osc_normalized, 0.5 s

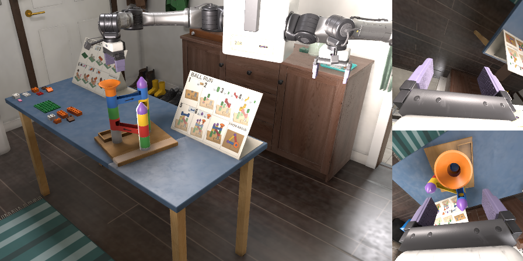R 539 -427 382, 1 0 -100, -44 -90 0, 94. L 354 405 420, 0 0 -100, 0 -100 0, 94. Base. Camera 1674 603 915, -76 -43 -50, -49 87 -1

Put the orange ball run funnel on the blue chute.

[-0.182, 0.070, 0.073, 0.001, -0.005, 0.001, -1.00, 0.000, 0.000, 0.000, 0.000, 0.000, 0.000, -1.00, 0.000, 0.000, 0.000]
